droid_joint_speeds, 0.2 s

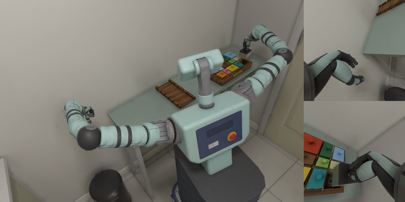R joints 81 105 -71 68 121 -60 21, 541 -646 164, 4 0 -100, 94 -33 4, 6, tips 12 31 103, 20 48 104, 6 52 104. L joints 51 124 -54 98 158 -52 -30, 457 511 143, 0 0 -100, -92 39 0, 35, tips 13 -15 104, 20 -63 105, 5 -64 105. Torso joints 154. Base. Camera -456 405 978, 70 -21 -68, -39 -91 -13

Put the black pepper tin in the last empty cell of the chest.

[-0.16, -0.04, -0.04, -0.01, 0.15, 0.17, -0.25, 1.00, 0.000, 0.000, 0.000, 0.000, 0.000, 0.000, 0.000, 0.000, 0.000, 0.00, 0.00, 0.00, 0.00, 0.00, 0.00, 0.00, 0.55, 0.000, 0.000, 0.000, 0.000, 0.000, 0.000, 0.000, 0.000, 0.000, 0.000, 0.000, 0.000, 0.00]
